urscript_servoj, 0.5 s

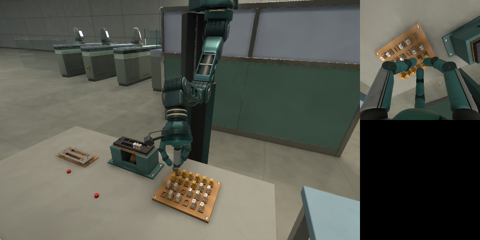R joints 42 38 77 16 -80 153, 503 -352 109, -4 -3 -100, -97 24 3, 19, tips 0 -18 152, 15 9 152, -15 9 153. Torso joints 723. Base. Camera 938 -493 486, -85 30 -43, 33 94 2
servoj([0.7348, 0.6657, 1.3511, 0.2765, -1.4040, 2.6746])
rq_move(223)
set_thumb([0.000, -0.018, 0.152])
set_index([0.015, 0.009, 0.152])
set_middle([-0.015, 0.009, 0.153])
set_torso([0.723])
set_base([0.000, 0.000, 0.0000])

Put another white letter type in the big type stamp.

servoj([0.5968, 0.6919, 1.1783, 0.1810, -1.2269, 2.7593])
set_thumb([0.000, -0.017, 0.152])
set_index([0.015, 0.008, 0.152])
set_middle([-0.014, 0.009, 0.153])
set_base([0.000, 0.000, 0.0002])
